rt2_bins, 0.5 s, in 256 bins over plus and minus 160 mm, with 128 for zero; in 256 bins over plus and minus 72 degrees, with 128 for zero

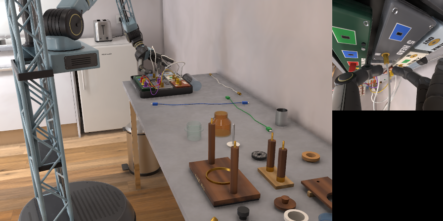R 622 316 85, 21 -62 -75, 98 12 17, 20, tips 0 -23 157, 30 126 156, 0 21 160, -30 124 157. Base. Camera -250 -1659 599, 40 85 -33, 90 -44 -3

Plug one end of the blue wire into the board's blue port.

0 153 163 172 137 131 120 221 128 128 128 128 128 128 128 128 128 128 128 128 128 128 128
